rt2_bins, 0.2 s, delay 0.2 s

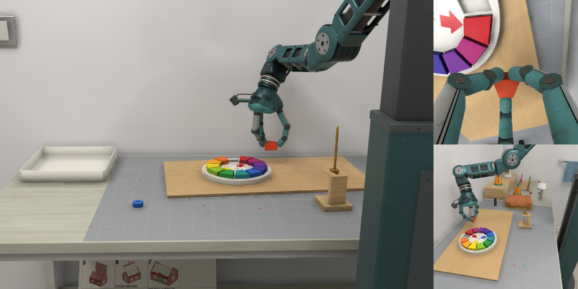R 483 234 81, 3 -3 -100, 72 -69 5, 27, tips 0 -12 152, 11 6 153, -36 21 153. Base. Camera -1004 432 497, 96 -4 -28, -3 -100 1

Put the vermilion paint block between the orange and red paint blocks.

0 128 152 126 129 131 52 233 128 128 128 128 128 128 128 128 128 128 128 128
